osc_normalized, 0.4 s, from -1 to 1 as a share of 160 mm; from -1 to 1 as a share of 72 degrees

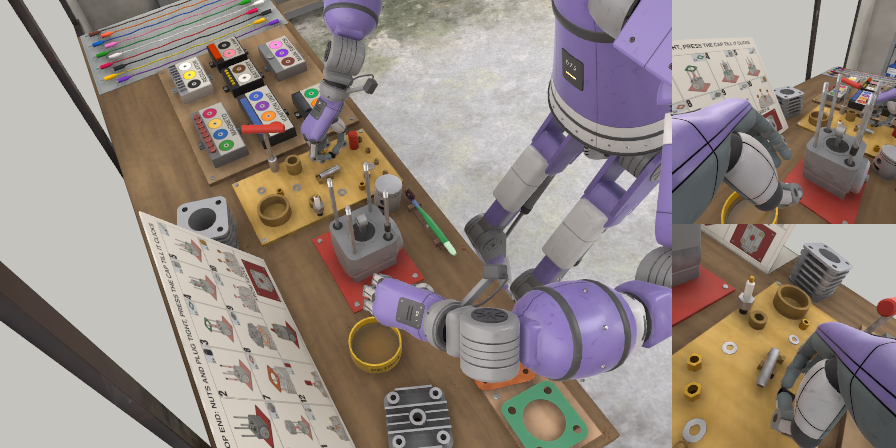R 411 -254 19, -11 13 -99, 99 15 -9, 1, tips 17 35 107, 19 56 108, 6 44 67, -10 42 59. L 479 170 153, -29 -55 -78, -78 61 -14, 28, tips 15 -25 125, 21 -69 125, 4 -68 125, -13 -69 122. Base. Camera 678 537 891, -18 -57 -80, -89 43 -11

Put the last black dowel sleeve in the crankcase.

[0.014, 0.014, -0.005, 0.166, 0.019, 0.061, 1.00, 0.004, -0.006, 0.005, 0.000, 0.006, 0.000, 0.000, 0.000, 0.006, 0.000, -0.007, 0.008, 0.000, 0.000, 0.000, 0.000, 0.000, 0.000, 0.40, 0.000, 0.000, 0.000, 0.000, 0.000, 0.000, 0.000, 0.000, 0.000, 0.000, 0.000, 0.000, 0.000, 0.000, 0.000]
